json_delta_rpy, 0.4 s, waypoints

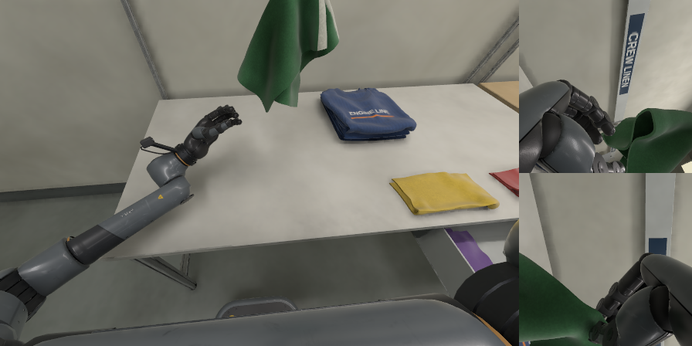R 561 -95 1317, 18 -68 -71, 97 24 1, 3, tips 19 33 123, 24 53 126, 6 52 125, -13 48 121. L 530 36 1069, -21 -83 52, -96 27 3, 30, tips 17 -24 123, 26 -70 124, 6 -71 124, -15 -72 121. Base. Head -5 52. Camera 125 -6 1365, 61 -5 -79, -9 -100 0

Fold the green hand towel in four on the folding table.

{"right": {"position": {"x": -1.9, "y": 0.0, "z": 8.3}, "rotation": {"roll": 0.0, "pitch": 0.3, "yaw": 4.1}, "grip": 0.00, "thumb": {"thumb_x": 4.0, "thumb_y": 41.0, "thumb_z": -21.9}, "index": {"index_x": -2.2, "index_y": -29.4, "index_z": -14.7}, "middle": {"middle_x": 0.0, "middle_y": -12.3, "middle_z": -6.8}, "ring": {"ring_x": 0.4, "ring_y": 0.7, "ring_z": -0.2}}, "left": {"position": {"x": -1.9, "y": -16.8, "z": 5.8}, "rotation": {"roll": -4.7, "pitch": 3.8, "yaw": -6.8}, "grip": 0.32, "thumb": {"thumb_x": -0.6, "thumb_y": 0.7, "thumb_z": 0.0}, "index": {"index_x": -0.2, "index_y": -0.4, "index_z": 0.4}, "middle": {"middle_x": 0.0, "middle_y": -0.1, "middle_z": 0.4}, "ring": {"ring_x": -0.1, "ring_y": 0.9, "ring_z": 0.0}}}
